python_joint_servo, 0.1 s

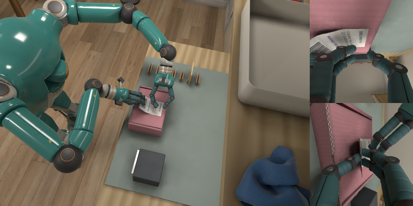R joints 92 47 -72 127 21 -83 95, 535 -2 912, 79 26 -55, 57 0 82, 0, tips 0 -8 145, 12 6 146, -12 5 146. L joints 99 49 -68 73 -61 56 33, 623 2 915, 7 -71 -70, 100 0 9, 21, tips 0 19 145, 12 -18 146, -12 -19 147. Torso joints 406. Base. Camera 658 -561 1828, -6 53 -85, 97 22 7
right.servo_j([1.611, 0.827, -1.254, 2.225, 0.372, -1.448, 1.652])
right.gripper.move(0.000)
right.move_thumb(0.000, -0.008, 0.145)
right.move_index(0.012, 0.006, 0.146)
right.move_middle(-0.012, 0.005, 0.146)
left.servo_j([1.735, 0.860, -1.189, 1.278, -1.061, 0.973, 0.572])
left.gripper.move(0.021)
left.move_thumb(0.000, 0.019, 0.145)
left.move_index(0.012, -0.018, 0.146)
left.move_middle(-0.012, -0.019, 0.147)
torso.move(0.406)
base.move(0.000, 0.000, 0.000)

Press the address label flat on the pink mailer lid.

right.servo_j([1.609, 0.826, -1.254, 2.222, 0.376, -1.446, 1.650])
right.move_thumb(0.000, 0.001, 0.141)
right.move_index(0.012, -0.001, 0.143)
right.move_middle(-0.012, -0.003, 0.142)
left.servo_j([1.712, 0.839, -1.193, 1.258, -1.070, 0.956, 0.551])
